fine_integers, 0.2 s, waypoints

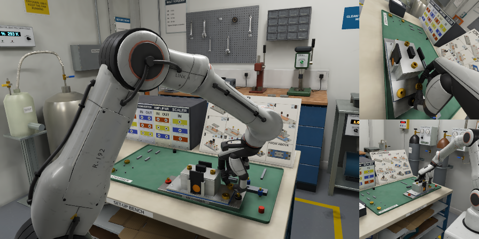R 595 -187 28, -4 -4 -100, 73 68 -6, 10, tips 19 44 154, 26 87 155, 9 64 90, -14 60 80, -31 59 72. Base. Camera -169 -343 491, 88 40 -27, 40 -91 -3
59470,-18684,2823,-12415,-28616,859,1022,1860,4398,15407,2557,8741,15470,934,6359,8970,-1401,6044,7982,-3110,5926,7218,0,0,0

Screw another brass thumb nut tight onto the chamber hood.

59655,-18705,2835,-12449,-28582,851,1011,1868,4374,15411,2533,8640,15538,936,6357,8980,-1489,6058,7985,-3025,5890,7265,1,-2,1
